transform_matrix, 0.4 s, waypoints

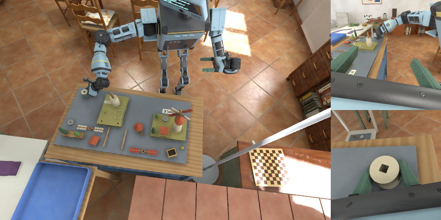R 410 -785 810, -4 -82 -58, -100 5 0, 50. L 449 72 1061, -15 -99 -7, -96 17 -24, 110. Base. Camera 1145 -319 1862, -44 10 -89, 15 99 4
right matrix: -0.022 -0.999 -0.039 0.410 -0.578 0.045 -0.815 -0.785 0.816 0.005 -0.578 0.810; gripper: 0.050
left matrix: -0.244 -0.957 -0.154 0.449 -0.030 0.166 -0.986 0.072 0.969 -0.236 -0.070 1.061; gripper: 0.110
base: 0.000 0.000 0.000

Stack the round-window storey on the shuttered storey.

right matrix: 0.063 -0.995 0.082 0.416 -0.576 -0.103 -0.811 -0.773 0.815 0.004 -0.579 0.852; gripper: 0.040
